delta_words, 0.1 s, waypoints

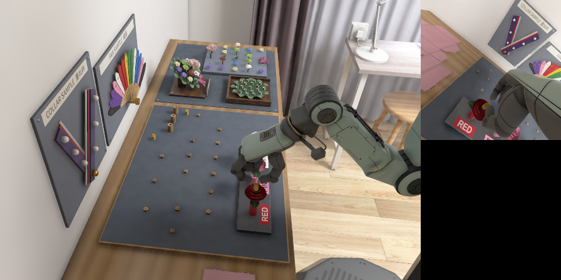R 138 671 666, 1 100 0, -100 1 9, 7, tips 22 38 129, 24 74 130, 8 53 87, -13 49 78. Base. Camera 809, 2 63 78, 100 -4 0

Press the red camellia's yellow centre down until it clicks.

R left 3 up 1 away 3 tipaway 0 close 1t500500500i500500500m500499503r500499501 B500500500
